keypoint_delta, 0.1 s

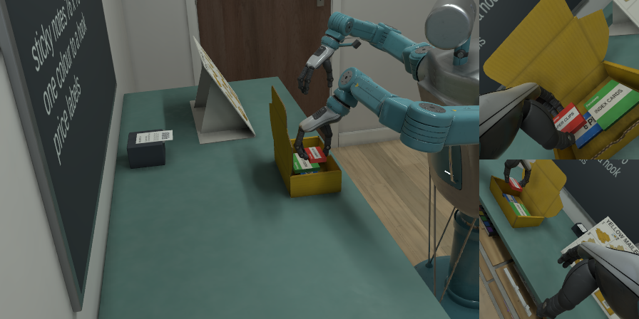R 226 625 1728, 0 100 0, -89 0 -45, 86, tips 15 -4 124, 21 97 126, 4 97 125. L 158 662 1309, -2 100 0, 99 3 12, 40, tips 14 -13 124, 21 -68 125, 4 -68 125. Base. Camera 1582, -3 46 89, 100 6 0

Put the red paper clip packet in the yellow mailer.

R500500500t500500500i500500500m500500500 L498534499485500499514501502t501479497i500512497m500506498 B500500500
